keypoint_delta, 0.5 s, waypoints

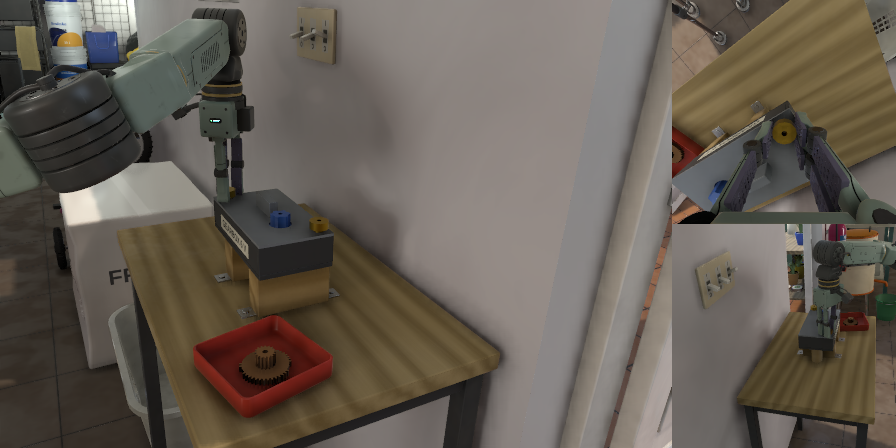R -173 294 868, 0 100 0, 9 0 100, 27. Camera 1214, 1 38 93, 100 -3 0

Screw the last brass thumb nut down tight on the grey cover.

R500501500469500532530500469
